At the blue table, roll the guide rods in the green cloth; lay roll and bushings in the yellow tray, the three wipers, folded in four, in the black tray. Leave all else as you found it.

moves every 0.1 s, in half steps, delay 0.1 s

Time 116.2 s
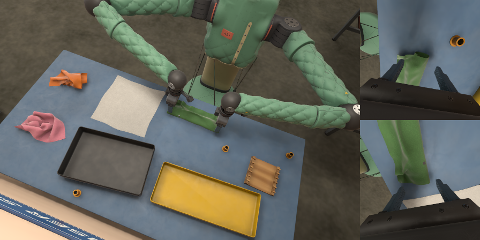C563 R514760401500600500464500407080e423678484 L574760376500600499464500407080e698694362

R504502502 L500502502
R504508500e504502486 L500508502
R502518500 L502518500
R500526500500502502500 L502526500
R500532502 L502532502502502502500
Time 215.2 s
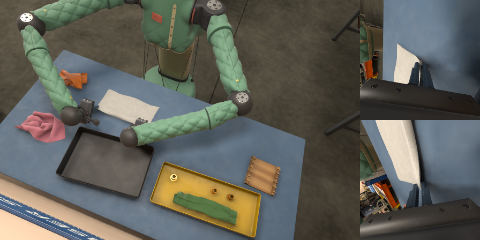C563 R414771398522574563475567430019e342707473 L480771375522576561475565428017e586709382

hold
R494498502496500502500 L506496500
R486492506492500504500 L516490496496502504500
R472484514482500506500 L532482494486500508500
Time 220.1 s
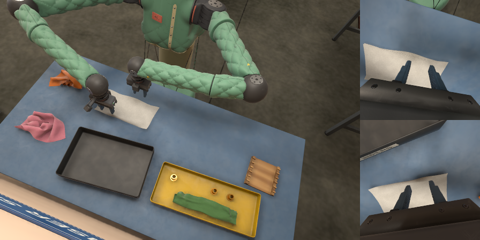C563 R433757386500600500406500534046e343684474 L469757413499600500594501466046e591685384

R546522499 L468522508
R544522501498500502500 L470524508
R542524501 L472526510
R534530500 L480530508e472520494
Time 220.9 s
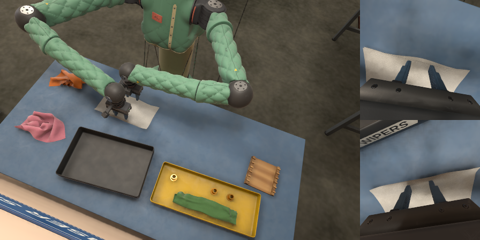C563 R448769385499600500406499534046e352690463 L459770415500600500594501466046e578692381

R500508502 L500508504
R500502502
hold
hold
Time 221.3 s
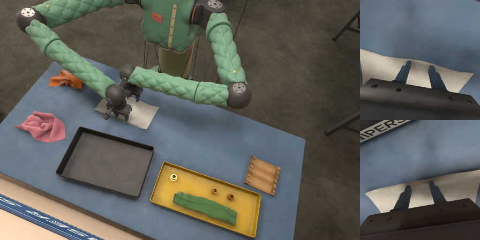C563 R448773385499600500406500534046e352692463 L459773415499600500594501466046e578694381

R500500502 L500500500
R500504502 L500502502
R502504502502500498500 L502502502
L500502502498500498500
hold
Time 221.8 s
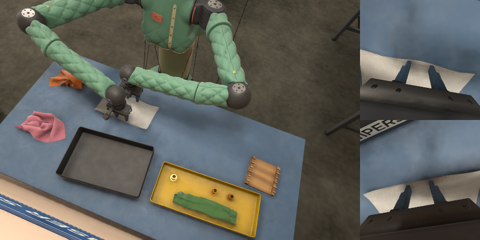C563 R448774386500600500406500534046e352693463 L459773415499600500594501466046e578694381

R500498502 L500498502
hold
hold
hold
R500500502 L500500502
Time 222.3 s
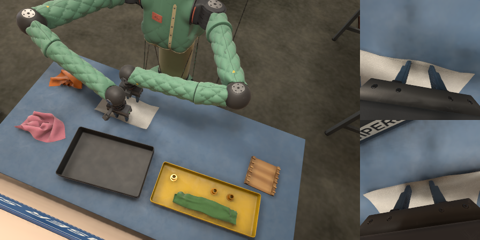C563 R448774385500600501406500534046e352693463 L459774415500600500594500466046e577694381

R500502502 L500502502
R500504502 L500502502
R502504502 L502502502
L502502502
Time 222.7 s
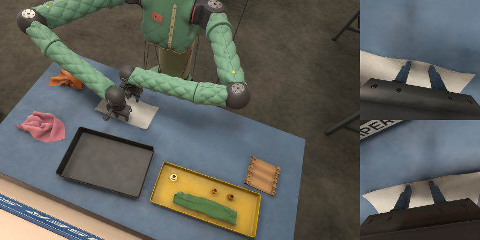C563 R448774386500600501406500534046e352693463 L459774415500600499594500466046e577694381

L500502502
hold
R500504502
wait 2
R500504502500500500497 L500502502500500500497
hold
R500502502 L502502502500500500497
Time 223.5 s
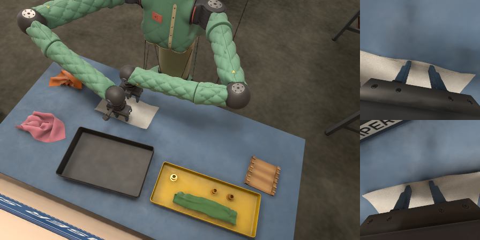C563 R448774386500600501406500534046e352694463 L459774415500600499594500466043e577694381

R500502502500500500497
L502504502502500500497
R502502502498500500497
L500502502500500500497
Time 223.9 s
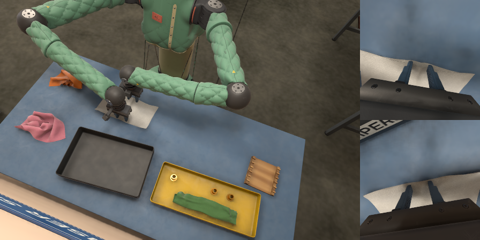C563 R448774386500600501406500534041e351694463 L459774415500600500594500466038e578695381

R500502502500500500497 L500502502
L500502502500500500497
R502504502500500500497
L502502502500500500497
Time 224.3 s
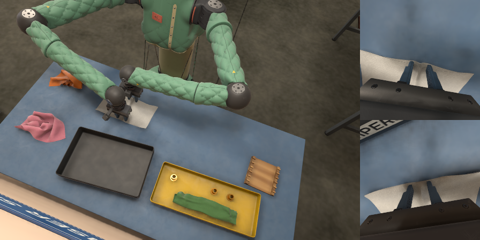C563 R448774386500600500406500534036e351694463 L459774415500600500594500466033e578695381

R500502502500500500497
L500502502500500500497
R500502502500500500497
L500504502500500500497
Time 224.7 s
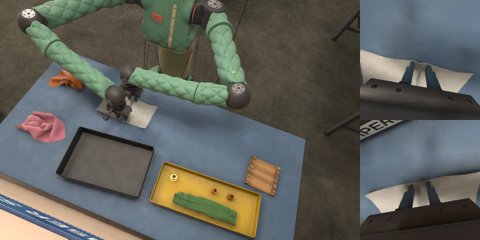C563 R448774385500600500406500534031e351694463 L459774415500600500594500466028e578695381

R502502502500500500497
L500502502500500500497
R500504502500500500497
L502502502500500500497
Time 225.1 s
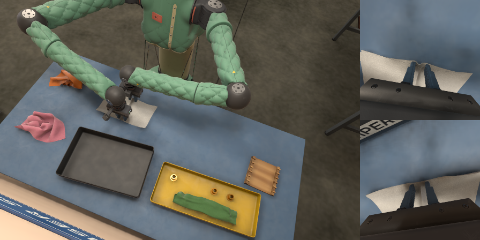C563 R448774385500600500406500534026e352694463 L459774415500600500594500466024e578695381

R500502502500500500497
L500502502500500500497
R502502502500500500497
L500504504500500500497
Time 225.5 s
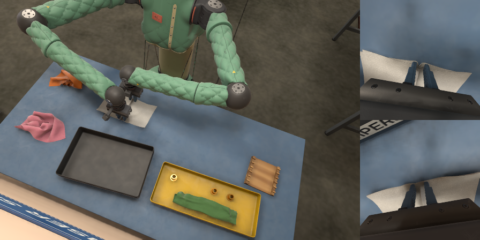C563 R448774385500600501406500534022e351694463 L459774415500600499594500466019e578695381

R500504502500500500497
L502502502500500500497
R500502502498500500497
L502502502502500500497
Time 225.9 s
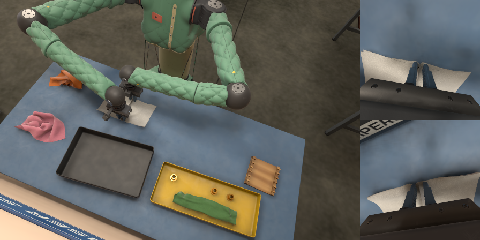C563 R448774386500600501406500534018e351694463 L459774415500600499594500467014e578695381

R502502502500500500497
L500502504500500498497
R502504502500500500497
L500504502500500500497
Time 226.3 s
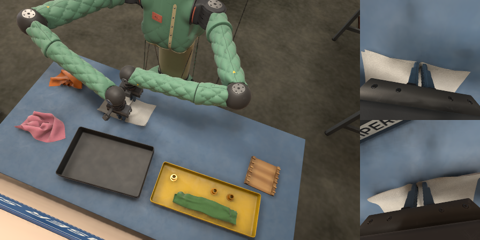C563 R448774386500600500406500534014e351694463 L459774415500600500594500467009e577695381

R500502502500500500497
L502502502
hold
hold
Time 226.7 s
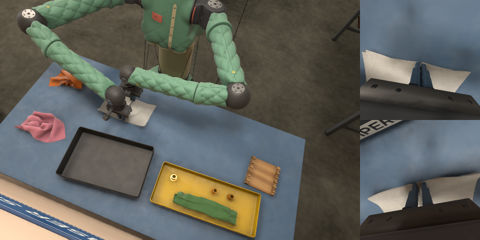C563 R448774386500600500406500534011e351694463 L459774415500600500594500467004e577695381

R502504502500500500497
hold
R500502502
L502504502
hold
L502502502
hold
R502504500
hold
R500502502
L502504502
hold
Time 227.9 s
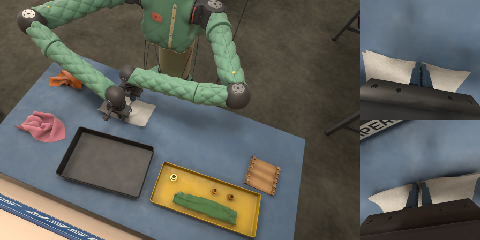C563 R448774385500600501406500534009e352694463 L459774415500600500594500467004e578695381

hold
L502502502
R500504502
hold
hold
R500502502
L502504502
hold
hold
R502504502 L502502502
hold
R500502502
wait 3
R500502502500500500495
R500502502500500500495
R500502502498500500495
hold
hold
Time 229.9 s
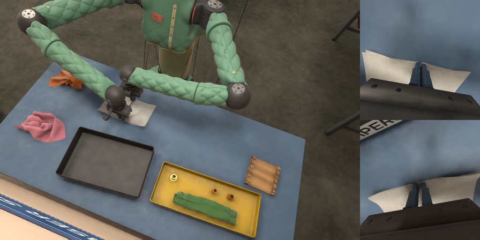C563 R448774386501600500406501534009e351694463 L459774415500600500594500467004e578695381

hold
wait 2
R502496502 L500496502
R502486502 L500486502
R502468500 L500468504
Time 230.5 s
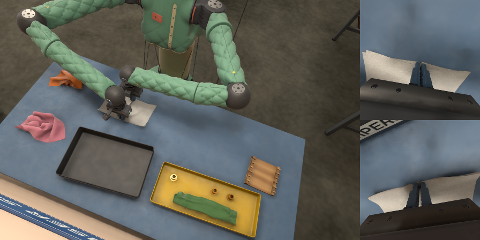C563 R448774386501600500406501534007e351694463 L459774415500600500594500467004e578695381

R500450502 L502450504
R500442504 L502444504
R502442502 L502444504
R502444500 L500444502e500472504
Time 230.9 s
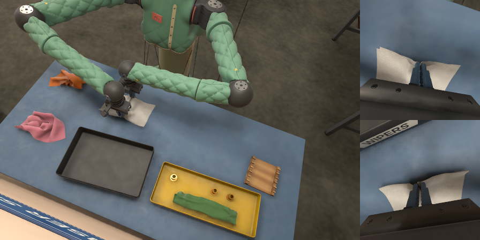C563 R448764386501600500406501534007e351690464 L459764415500600500594500467004e579691381

R500446500502500502500 L500446500
R500444500 L500446502
R502442502e506478498 L500444502
R502444502e506474500 L500444502
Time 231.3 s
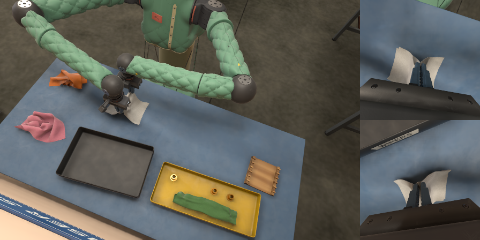C563 R448753385500600501406500534007e351684465 L459753415500600500594500467004e579684382

R500446502 L502446502
R500444502500498500500 L502444502
R500446502 L500446502
R502452502 L500452502
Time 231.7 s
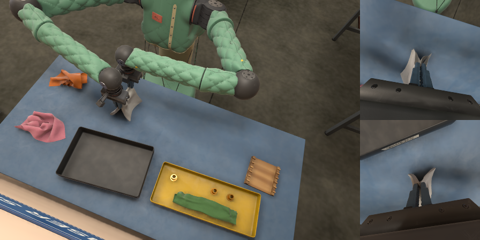C563 R448741385500600500406500533007e352678466 L459742415500600500594500467004e580678384

R500464502 L500462502
R500476502 L500476502
R500484500 L500484502
R502490500
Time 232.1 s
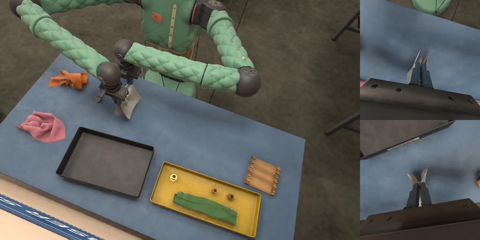C563 R448735386500600501406500533007e352675467 L459735415500600500594500467004e581675385

R502494502
hold
hold
hold
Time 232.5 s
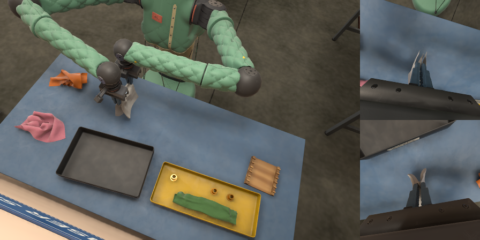C563 R448734385500600501406500533007e352674467 L459734415500600500594500467004e581674385

hold
hold
hold
hold
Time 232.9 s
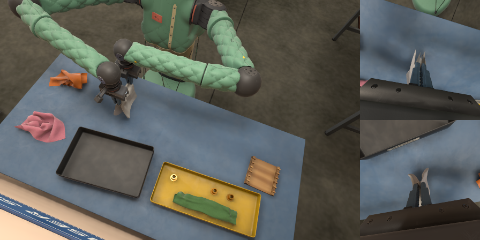C563 R448734385500600501406500533007e352674467 L459734415500600500594500467004e581674385

hold
hold
hold
hold
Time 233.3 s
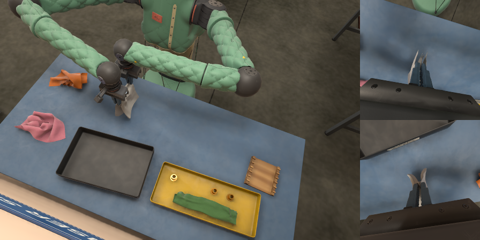C563 R448734385500600501406500533007e352674467 L459734415500600500594500467004e581674385

hold
hold
hold
hold
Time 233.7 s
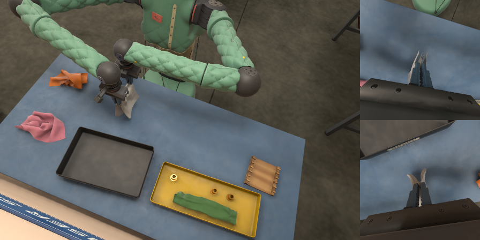C563 R448734385500600501406500533007e352674467 L459734415500600500594500467004e581674385

hold
hold
hold
hold
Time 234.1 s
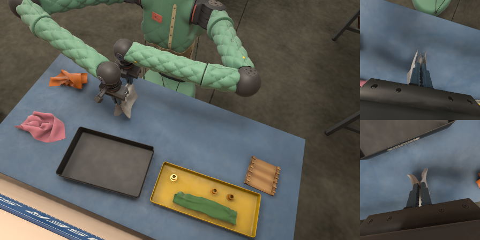C563 R448734385500600501406500533007e352674467 L459734415500600500594500467004e581674385

hold
hold
hold
hold
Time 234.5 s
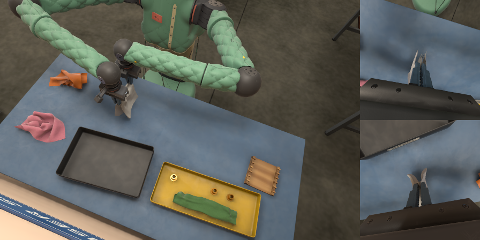C563 R448734385500600501406500533007e352674467 L459734415500600500594500467004e581674385

hold
hold
hold
hold
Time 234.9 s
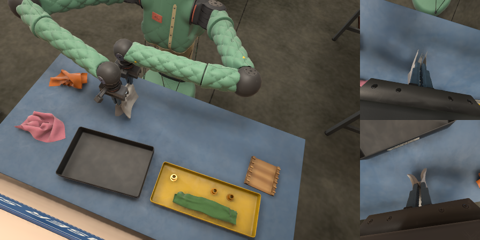C563 R448734385500600501406500533007e352674467 L459734415500600500594500467004e581674385

hold
hold
hold
R498492500498504500500 L502492500500504500500
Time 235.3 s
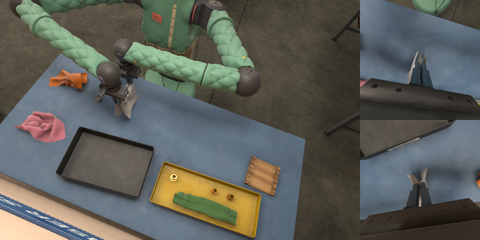C563 R448734385500600501406500533007e352674467 L459734415500600500594500467004e581674385

R496486500498508500500 L506484496500510500500
R494476498500516500500 L510474490500518500500e508498502
R492470496500524500500 L512466484502524500500e512494504
R490468492498526500500 L512466478502528500500e514502502
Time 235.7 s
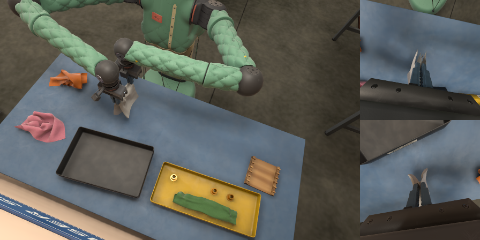C563 R447731385500600500409500541007e352673468 L460731413500600500591500458004e582673385

R488472492500526500500 L512472474500530498500
R488476490500526500500 L512476468500530498500
R488478488500526500500 L512480466500528500500
R488482486500526500500 L514482462500528500500
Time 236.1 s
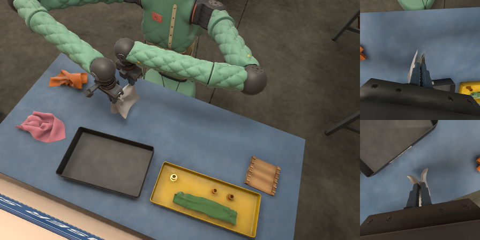C563 R444726382500600500419500558007e352670469 L463725407501600501579500439004e586673386

R490482484500526502500 L513482460498530500500
R490484484498528502500 L511486456498530500500
R490486482498528500500 L511488452498530500500
R490490480498526498500 L511490448498528498500
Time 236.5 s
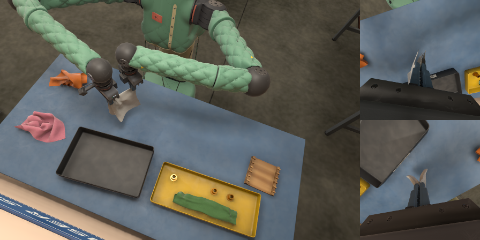C563 R442723378499600499432500574003e353667469 L466723397501600500564500423004e590675386

R490492478498526498500e512498486 L509492446498528498500e502512498
R490492474498526500500 L507496442498530498500e500510498
R492494474498526500500 L507496438496530498500
R494496470498526498500 L507496434496528500500
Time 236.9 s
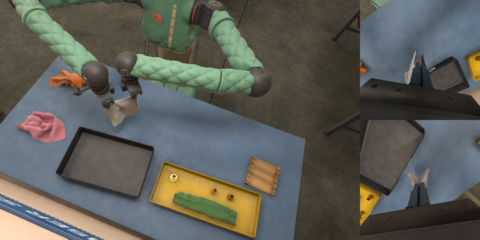C563 R440722373500600499448501585003e355665468 L468722385502600499546498411004e592676386

R492496466496526498500 L505496432496526500500
R492496464496526500500 L503498432496526498500
R494496462496526500500 L503498434494524498500
R495498458496526498500 L503496434494524500500e488506496
